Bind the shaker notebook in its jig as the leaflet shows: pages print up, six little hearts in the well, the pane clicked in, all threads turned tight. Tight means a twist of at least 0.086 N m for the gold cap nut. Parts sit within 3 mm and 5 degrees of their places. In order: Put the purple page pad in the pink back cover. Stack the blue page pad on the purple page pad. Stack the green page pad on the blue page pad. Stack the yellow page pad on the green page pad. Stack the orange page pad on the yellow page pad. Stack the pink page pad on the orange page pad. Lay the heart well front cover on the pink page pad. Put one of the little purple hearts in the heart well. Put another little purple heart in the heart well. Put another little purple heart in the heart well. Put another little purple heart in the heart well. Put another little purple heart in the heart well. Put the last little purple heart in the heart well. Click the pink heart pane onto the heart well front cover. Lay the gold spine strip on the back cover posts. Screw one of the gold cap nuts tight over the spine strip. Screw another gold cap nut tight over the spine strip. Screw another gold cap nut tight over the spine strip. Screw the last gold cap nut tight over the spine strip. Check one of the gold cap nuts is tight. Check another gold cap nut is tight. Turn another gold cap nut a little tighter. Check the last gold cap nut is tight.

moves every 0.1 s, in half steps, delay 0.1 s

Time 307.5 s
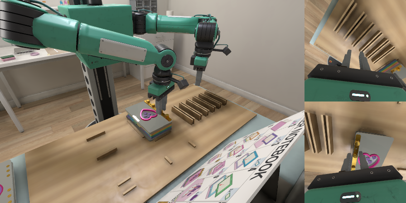C533 R507596383499600501443500418022e419514362 L549584418500600499462499408024e575535508

R497498499500460500500
hold
hold
R498498501499500498478
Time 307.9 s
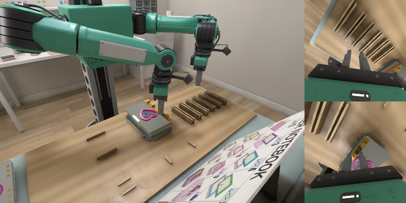C533 R507596383499600501488500401022e419516361 L549584418500600499462499408024e575535508

hold
hold
hold
R498498501500508500500
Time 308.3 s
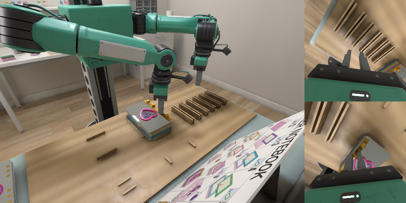C533 R507596383500600500488500401014e419516361 L549584418500600499462499408024e575535508

R498498501502546499500e506494504
R498498501502588499500
R496498502500606500500
R496498502500610500500
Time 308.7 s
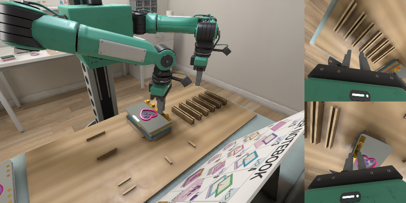C533 R507596383500600501455501411014e419514361 L549584418500600499462499408024e575535508

R498498501500610500500e509480509
R498498501500608500500
R498498501500610500500
R498498501500610500500
